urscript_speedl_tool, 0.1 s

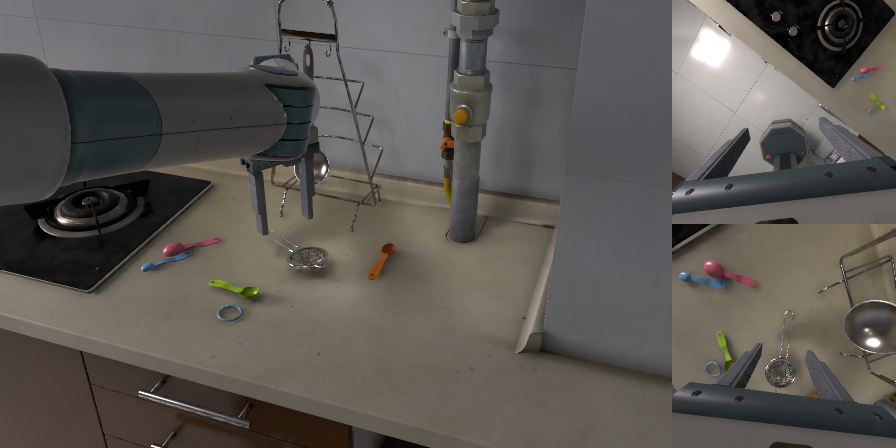R -113 676 1149, 0 100 0, 83 0 56, 80. L -680 331 923, 0 100 0, 92 0 39, 128. Camera 751, -2 51 86, 100 4 0

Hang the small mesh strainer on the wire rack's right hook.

speedl(in_tool([-0.003, 0.016, 0.097, 0.02, -0.01, 0.00]), a=5) # right
rq_move(171) # right
speedl(in_tool([0.000, 0.000, 0.000, 0.00, 0.00, 0.00]), a=5) # left
rq_move(0) # left
